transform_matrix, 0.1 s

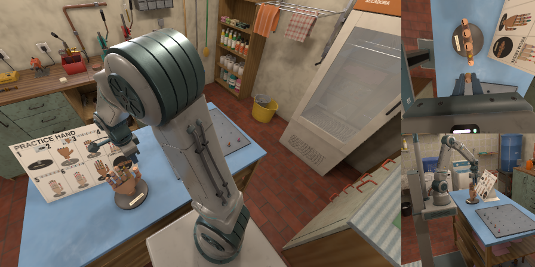R 440 159 232, 0 -1 -100, 98 20 0, 15. Base. Camera -8 110 776, 58 -35 -74, -51 -86 0
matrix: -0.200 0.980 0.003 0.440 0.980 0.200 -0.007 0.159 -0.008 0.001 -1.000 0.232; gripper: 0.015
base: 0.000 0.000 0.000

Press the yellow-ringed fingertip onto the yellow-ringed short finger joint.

matrix: -0.053 0.999 -0.001 0.439 0.999 0.053 0.004 0.198 0.004 0.000 -1.000 0.258; gripper: 0.000
